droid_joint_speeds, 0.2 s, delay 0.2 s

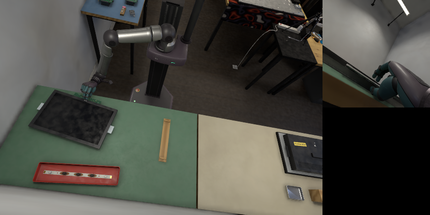R joints 68 95 1 67 -58 -94 16, 476 -440 879, 92 -12 -38, 37 -6 93, 21, tips 15 29 124, 24 67 126, 6 63 124, -10 40 64, -21 39 59. Torso joints 797. Base. Camera 996 -12 1922, -48 7 -87, -15 97 16

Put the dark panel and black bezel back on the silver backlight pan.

[0.08, -0.46, -0.17, 0.62, -0.02, 0.08, -0.05, 0.78, 0.000, 0.000, 0.000, 0.000, 0.000, 0.000, 0.000, -0.015, -0.002, 0.000, 0.000, 0.000, 0.000, 0.000, 0.000, 0.001, 0.000, 0.000, 0.00]
